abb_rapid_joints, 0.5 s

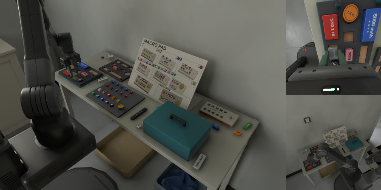R joints -57 53 81 0 45 -34, 403 417 53, 0 0 -100, 100 2 0, 29. Torso joints 450. Base. Camera -116 -669 759, 57 54 -62, 68 -73 -1
MoveAbsJ [-57.4,53.4,81.5,0.2,45.2,-33.7], vmax, fine, tool0;
g_MoveTo 28.9;
Set_torso [449.8];
Set_base [0.0,0.0,0.0];

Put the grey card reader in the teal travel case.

MoveAbsJ [-57.4,54.5,81.5,0.2,44.1,-34.3], vmax, fine, tool0;
g_MoveTo 19.0;
